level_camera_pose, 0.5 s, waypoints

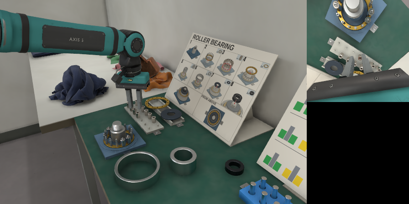R -92 411 793, 0 100 -1, -96 0 27, 23. Camera 486, -3 45 89, 100 6 0
R477603448500600499404500527023

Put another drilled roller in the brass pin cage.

R478613454500600500402500522023
